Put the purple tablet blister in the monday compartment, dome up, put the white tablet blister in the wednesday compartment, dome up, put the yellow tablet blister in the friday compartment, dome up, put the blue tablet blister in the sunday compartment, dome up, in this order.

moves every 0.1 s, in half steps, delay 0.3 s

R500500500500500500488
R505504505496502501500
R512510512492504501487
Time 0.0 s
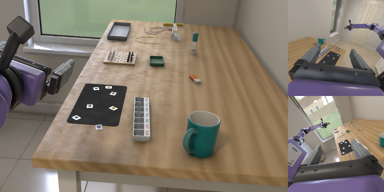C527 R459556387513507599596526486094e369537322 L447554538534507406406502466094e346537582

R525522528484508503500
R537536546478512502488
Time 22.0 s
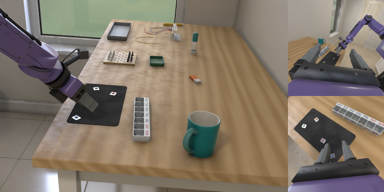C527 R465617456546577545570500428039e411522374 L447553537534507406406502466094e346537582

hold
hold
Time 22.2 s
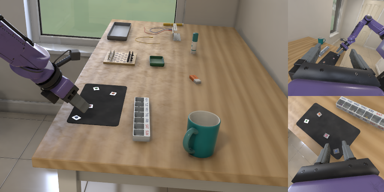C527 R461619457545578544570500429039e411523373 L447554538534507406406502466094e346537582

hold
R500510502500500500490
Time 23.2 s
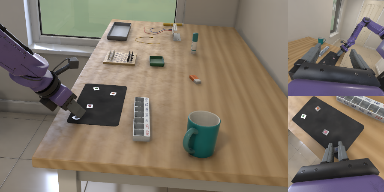C527 R460625457545578544570500429017e413528372 L447554538534507406406502466094e346537582

R500500500500500500491
hold
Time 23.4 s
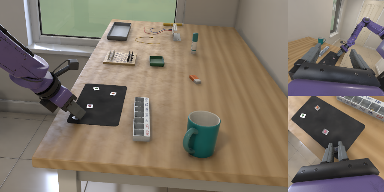C527 R460626457545578544570500429017e413529373 L447554538534507406406502466094e346537582

hold
hold
hold
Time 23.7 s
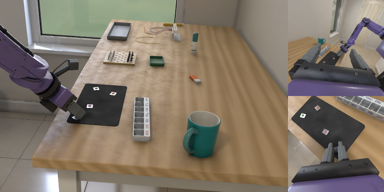C527 R460626457545578544570500429010e413529372 L447554538534507406406502466094e346537582

hold
R504490497500502500500
R511480492500506500500
R531466480500516500500
R555462466500528500500
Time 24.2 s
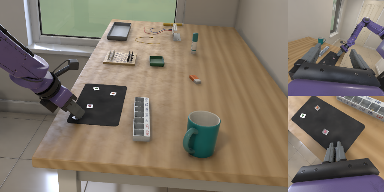C527 R460626457545578544570500429010e413529373 L447554538534507406406502466094e346537582

R581466451502538498500
R597474442502544498500
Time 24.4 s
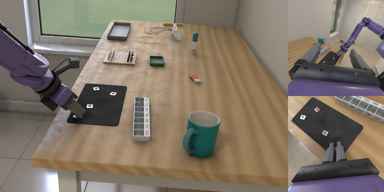C527 R460624457545578544569500428010e413528372 L447554538534507406406502466094e346537582

R607486438502546498500
R609492438500546498500
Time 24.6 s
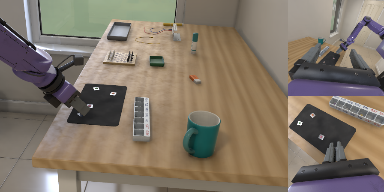C527 R466620454549578539562500422010e412525372 L447554538534507406406502466094e346537582

R609500440500546498500
R609502442500546498500
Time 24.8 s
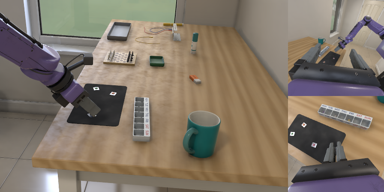C527 R475618449555577533551500414010e412525372 L447554538534507406406502466094e346537582

R603508449500548498500
R592510457499546496500
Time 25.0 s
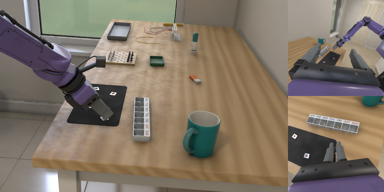C527 R484618444559577525539500408010e413526373 L447554538534507406406502466094e346537582

R568512474499538496500
R546510486499530496500
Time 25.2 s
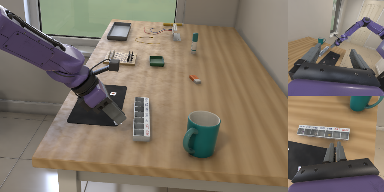C527 R494618439562577517526500403010e414528376 L447554538534507406406502466094e346537582

R523506494500518498500
hold
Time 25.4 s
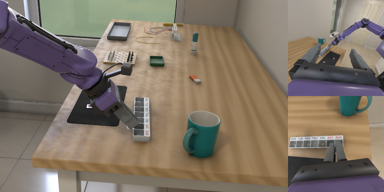C527 R502619436564576508512500401010e416532380 L447554538534507406406502466094e346537582

hold
hold
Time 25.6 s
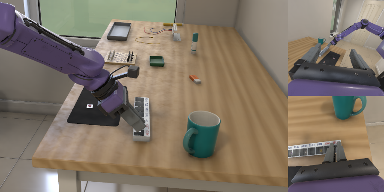C527 R506620434565576502504500400010e417535383 L447554538534507406406502466094e346537582

R500506500e499498506
R500510502
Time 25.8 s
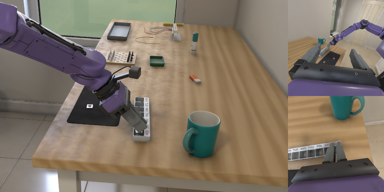C527 R506620434565576501502500400010e417535385 L447554538534507406406502466094e346537582

R500510500
R500506500
hold
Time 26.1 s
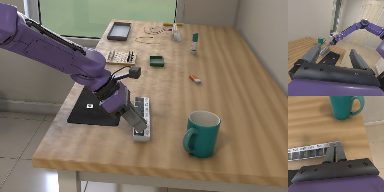C527 R506620434565576501502500400010e417535385 L447554538534507406406502466094e346537582

R500502500500500500504
hold
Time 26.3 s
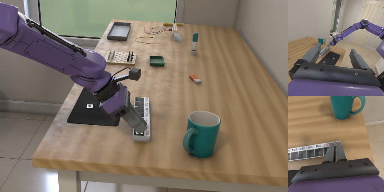C527 R506621434565576501502500400010e417536386 L447554538534507406406502466094e346537582

hold
hold
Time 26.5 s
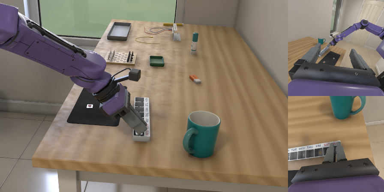C527 R506622434565576501502500400010e417536386 L447554538534507406406502466094e346537582

hold
hold
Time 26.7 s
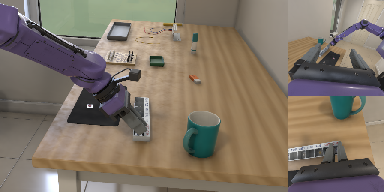C527 R506622434565576501502500400014e417536386 L447554538534507406406502466094e346537582

R498488500
R496472501500500500527
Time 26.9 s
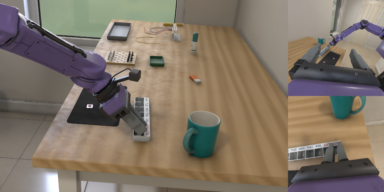C527 R506622434565576501502500400014e417536386 L447554538534507406406502466094e346537582

R491444497
R485422495500500500536
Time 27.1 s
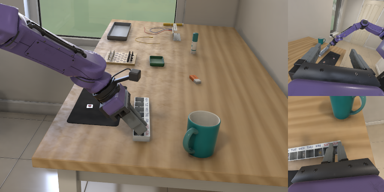C527 R506622434565576501502500400014e417536386 L447554538534507406406502466094e346537582

R474400492
R464392490500500500526
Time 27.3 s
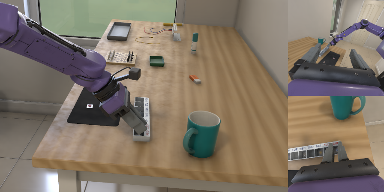C527 R506621434565576501502500400016e417535386 L447554538534507406406502466094e346537582

R457396489
R457408487
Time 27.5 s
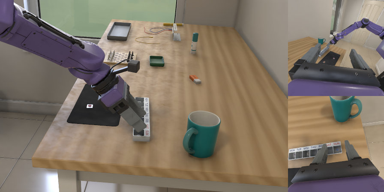C527 R505614434566576501502500400068e416531384 L447554538534507406406502466094e346537582

R466432490500500502500
R476456492
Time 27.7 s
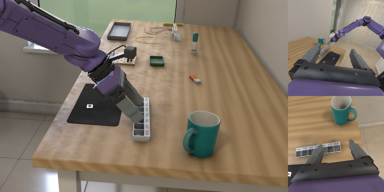C527 R502605433566575501502500400094e413524381 L447554538534507406406502466094e346537582

R487480496
hold
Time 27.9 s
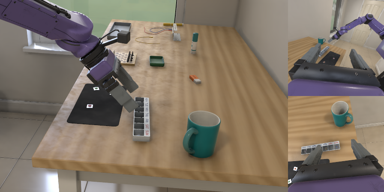C527 R499596432566575501502500400094e410518377 L447554538534507406406502466094e346537582

hold
hold
